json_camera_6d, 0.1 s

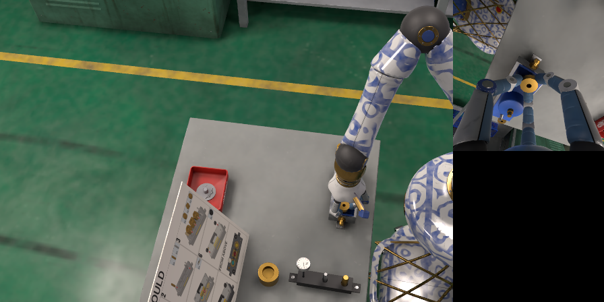R 311 143 1630, 9 52 85, -98 -9 16, 23, tips 0 -20 146, 19 10 147, -16 8 146. Base. Camera 1558, -9 -52 -85
{"arm": {"position": [0.311, 0.143, 1.630], "rotation": [-0.154, 0.851, -0.503, -0.984, -0.086, 0.157], "gripper": 0.023, "thumb": [0.000, -0.020, 0.146], "index": [0.019, 0.010, 0.147], "middle": [-0.016, 0.008, 0.146]}, "base": [0.000, 0.000, 0.000]}

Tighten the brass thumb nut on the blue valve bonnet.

{"arm": {"position": [0.312, 0.142, 1.629], "rotation": [-0.591, 0.718, -0.368, -0.801, -0.466, 0.376], "gripper": 0.008, "thumb": [0.000, -0.013, 0.143], "index": [0.005, 0.006, 0.142], "middle": [-0.006, 0.003, 0.142]}, "base": [0.000, 0.000, 0.000]}
